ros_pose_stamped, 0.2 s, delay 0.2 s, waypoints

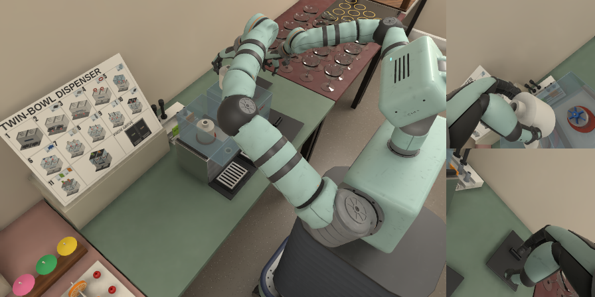R 601 -322 982, 0 0 -100, 100 4 0, 19, tips 13 18 104, 12 61 105, 6 37 62. L 566 -11 1176, -1 1 -100, -98 -22 1, 54, tips 13 -7 104, 20 -73 106, 6 -73 105. Base. Camera 65 618 1807, 40 -48 -78, -76 -64 1
right_pose: {position: {x: 0.6012, y: -0.3221, z: 0.9820}, orientation: {x: -0.694, y: -0.720, z: 0.002, w: 0.000}}
right_gripper: {position: 0.0189}
right_thumb: {thumb_x: 0.0129, thumb_y: 0.0176, thumb_z: 0.1041}
right_index: {index_x: 0.0124, index_y: 0.0614, index_z: 0.1049}
right_middle: {middle_x: 0.0057, middle_y: 0.0370, middle_z: 0.0618}
left_pose: {position: {x: 0.5659, y: -0.0114, z: 1.1756}, orientation: {x: 0.781, y: -0.625, z: -0.006, w: 0.000}}
left_gripper: {position: 0.0537}
left_thumb: {thumb_x: 0.0129, thumb_y: -0.0065, thumb_z: 0.1045}
left_index: {index_x: 0.0197, index_y: -0.0727, index_z: 0.1056}
left_middle: {middle_x: 0.0056, middle_y: -0.0730, middle_z: 0.1053}
base: {forward: 0.0000, left: 0.0000, turn_left: 0.000}

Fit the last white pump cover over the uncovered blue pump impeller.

right_pose: {position: {x: 0.6012, y: -0.3216, z: 0.9822}, orientation: {x: -0.694, y: -0.720, z: 0.002, w: 0.001}}
right_gripper: {position: 0.0193}
right_thumb: {thumb_x: 0.0128, thumb_y: 0.0178, thumb_z: 0.1041}
right_index: {index_x: 0.0123, index_y: 0.0613, index_z: 0.1050}
right_middle: {middle_x: 0.0049, middle_y: 0.0374, middle_z: 0.0616}
left_pose: {position: {x: 0.5840, y: -0.0485, z: 1.1056}, orientation: {x: 0.735, y: -0.678, z: 0.001, w: -0.002}}
left_gripper: {position: 0.0388}
left_thumb: {thumb_x: 0.0137, thumb_y: -0.0192, thumb_z: 0.1035}
left_index: {index_x: 0.0191, index_y: -0.0671, index_z: 0.1056}
left_middle: {middle_x: 0.0056, middle_y: -0.0653, middle_z: 0.1044}
base: {forward: 0.0002, left: 0.0005, turn_left: -0.001}
